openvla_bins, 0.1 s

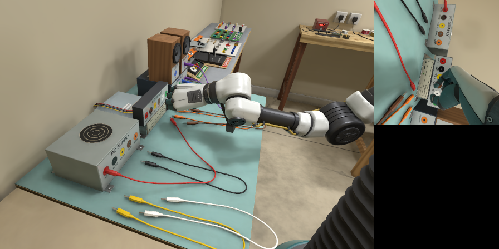R -42 -63 743, -44 0 90, -88 16 -44, 8, tips 15 31 124, 16 63 125, 6 44 74, -10 40 66, -22 39 59. Base. Camera 464, 6 -81 -59

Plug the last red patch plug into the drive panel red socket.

128 132 131 128 128 128 21 128 128 128 128 128 128 128 128 128 128 128 128 128 128 128 128 128 128
